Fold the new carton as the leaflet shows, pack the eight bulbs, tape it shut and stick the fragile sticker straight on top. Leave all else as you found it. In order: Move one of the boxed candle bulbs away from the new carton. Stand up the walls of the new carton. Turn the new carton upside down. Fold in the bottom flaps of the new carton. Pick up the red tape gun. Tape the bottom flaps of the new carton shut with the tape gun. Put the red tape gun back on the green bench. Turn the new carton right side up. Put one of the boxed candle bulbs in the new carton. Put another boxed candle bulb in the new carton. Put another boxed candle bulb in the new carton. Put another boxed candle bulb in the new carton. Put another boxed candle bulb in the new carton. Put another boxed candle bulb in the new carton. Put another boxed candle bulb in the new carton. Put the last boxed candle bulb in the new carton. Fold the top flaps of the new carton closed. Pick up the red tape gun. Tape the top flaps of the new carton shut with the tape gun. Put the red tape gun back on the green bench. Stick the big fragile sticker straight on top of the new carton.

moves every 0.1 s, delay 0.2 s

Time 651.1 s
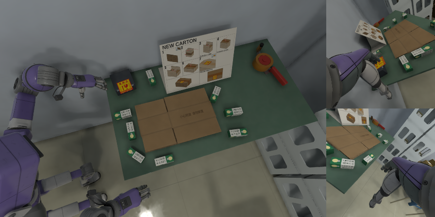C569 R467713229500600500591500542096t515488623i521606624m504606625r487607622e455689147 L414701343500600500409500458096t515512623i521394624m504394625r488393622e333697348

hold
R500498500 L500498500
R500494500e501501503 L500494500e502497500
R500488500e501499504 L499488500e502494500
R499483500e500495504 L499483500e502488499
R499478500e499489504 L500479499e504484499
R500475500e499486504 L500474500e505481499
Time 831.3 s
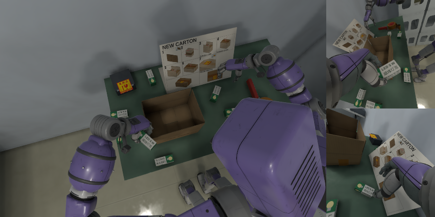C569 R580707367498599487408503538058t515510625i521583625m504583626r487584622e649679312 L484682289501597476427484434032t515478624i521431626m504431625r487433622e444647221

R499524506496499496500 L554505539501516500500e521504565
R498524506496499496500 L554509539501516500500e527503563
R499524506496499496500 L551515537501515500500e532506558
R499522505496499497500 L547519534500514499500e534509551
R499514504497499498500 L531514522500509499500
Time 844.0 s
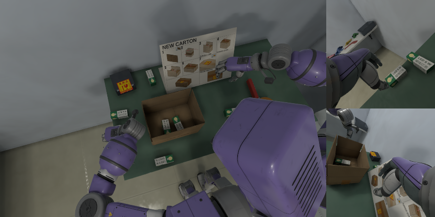C569 R573676354484599505408483535043t515517624i521575626m504576626r487577622e667638308 L442721293497600501599503511057t515489625i521417626m504417626r487417622e447664223

R512498507
hold
hold
R500500500
hold
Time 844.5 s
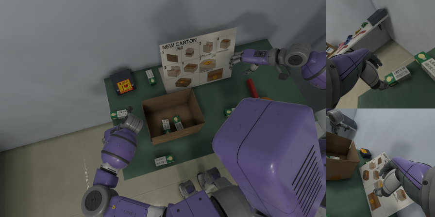C569 R581674360481598509412479542043t515517624i521575626m504576626r487577622e671639303 L440725293498600499597502525057t515489625i521417626m504417626r487417622e449666227

hold
L500499501
hold
hold
hold
L498515509
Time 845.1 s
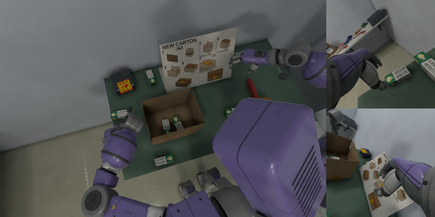C569 R582674360481598509411479542043t515517624i521575626m504576626r487577622e671639303 L441724293498600499597502525057t515489625i521417626m504417626r487417622e449666227

L497529516t500497500i500502500m500503500r500503500
L497537516t500495500i500501500m500501500
L498535510t500490499i500504499m500502499
L499527504t500499500i500501500m500501500
L500519501t500499500i500502500m500503500r500503500
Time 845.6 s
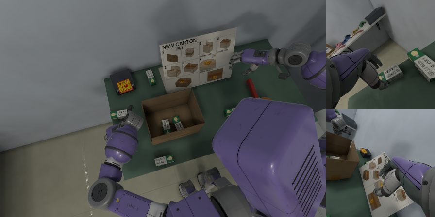C569 R582674360481598509411479542043t515517624i521575626m504576626r487577622e671639303 L439737299498600499597502525050t515484624i521419626m504419625r487419622e452672233

L500510500t500497500i500505500m500505500r500505500
Lt500496500m500505500r500505500
Lt500496500i500505500m500505500r500506500
Lt500496500i500505500m500505500r500506500
Li500505500m500505500r500506500
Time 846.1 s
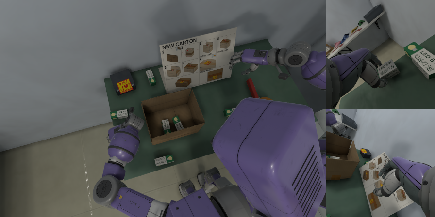C569 R582674360481598509411479542043t515517624i521575626m504576626r487577622e671639303 L439743299498600499597502525040t515480624i521425625m504425625r487425622e454675233

Lt500496500i500505500m500505500r500506500
Lt500501500i500505500m500505500r500506500
Li500499500m500505500r500501499
Lt500497500i500501500m500500499r500502499
Lt500490498i500503499m500500499
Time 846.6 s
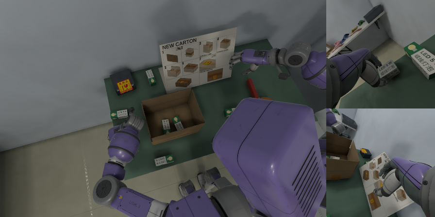C569 R582674360481598509411479542043t515517624i521575626m504576626r487577622e671639303 L439742299498600499597502525034t516480625i521431626m504432626r487433622e454675233

Lt500486497i500507498m500501499
Lt500487497
Li500507499m500503500
hold
Lr501502499
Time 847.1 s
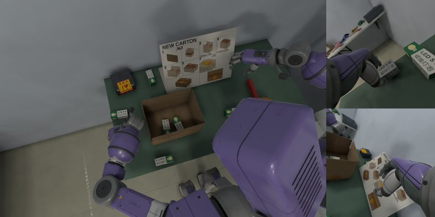C569 R582674360481598509411479542043t515517624i521575626m504576626r487577622e671639303 L439742299498600499597502525031t516477624i521430625m504431625r487432622e454675233

Lm501503499
hold
R500501499500499500500t500498500i500503500m500502500r500502500 L500498500
R501506496501492499500t500493500i500508500m500508500r500507500 L500488500e495492499
R502513494501485499500 L500475500
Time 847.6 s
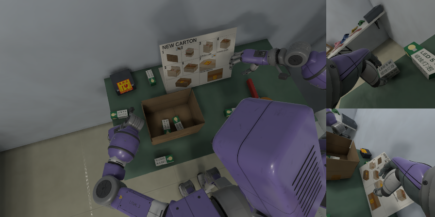C569 R582674359481598508411479541043t515517625i521576626m504576626r487577622e671639303 L439742299498600499597502525031t516477624i521431626m504431625r488432621e454675233

R503516492501481498500 L501461501500502500500
R503516492501480498500 L503453502500506500500
R503516492501480498500 L507452503500516500500
R503516492501480498500 L511455504500525500500
R503516492502480498500e494499507 L513457504500530500500e489475481
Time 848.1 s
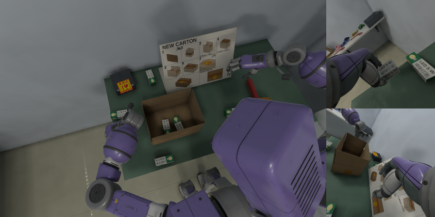C569 R583682356482598504402481511057t515511624i521583626m504583626r487584622e670641304 L441723299498600500599502514031t516477624i521431626m504431625r488432621e449667230

R502516492502480498500 L514457505500532500500
R502516492501480499500 L515456505499532499500
R503517491501480498500 L515456506500531499500
R503516492501481498500 L514458506500530499500
R503516492501480498500 L515459506500531500500
